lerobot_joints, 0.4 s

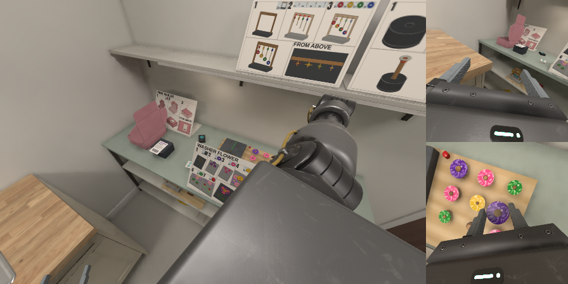R joints 29 86 -120 82 21 -16 -46, 181 -760 69, 34 -34 -88, -70 -72 1, 49. L joints 15 51 -75 93 38 13 -136, 489 256 162, 82 -58 -7, -58 -81 -5, 110. Torso joints 944. Base. Head -48 45. Camera 104 -61 823, 47 -53 -71, -74 -67 0
{"right_j1.pos": 29.0, "right_j2.pos": 85.7, "right_j3.pos": -119.6, "right_j4.pos": 81.8, "right_j5.pos": 20.6, "right_j6.pos": -16.5, "right_j7.pos": -45.9, "right_grip.pos": 45, "left_j1.pos": 14.8, "left_j2.pos": 51.0, "left_j3.pos": -74.9, "left_j4.pos": 93.2, "left_j5.pos": 37.6, "left_j6.pos": 13.4, "left_j7.pos": -135.7, "left_grip.pos": 100, "t1.pos": 944.4, "forward.pos": 0.0, "left.pos": 0.0, "turn_left.pos": 0.0, "pan.pos": -48.0, "tilt.pos": 45.0}

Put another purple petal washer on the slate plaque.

{"right_j1.pos": 37.0, "right_j2.pos": 87.1, "right_j3.pos": -111.4, "right_j4.pos": 87.1, "right_j5.pos": 9.4, "right_j6.pos": -13.6, "right_j7.pos": -62.1, "right_grip.pos": 39, "left_j1.pos": 14.8, "left_j2.pos": 51.0, "left_j3.pos": -74.9, "left_j4.pos": 93.3, "left_j5.pos": 37.6, "left_j6.pos": 13.3, "left_j7.pos": -135.7, "left_grip.pos": 100, "t1.pos": 944.4, "forward.pos": 0.1, "left.pos": 0.0, "turn_left.pos": 0.0, "pan.pos": -47.9, "tilt.pos": 45.0}
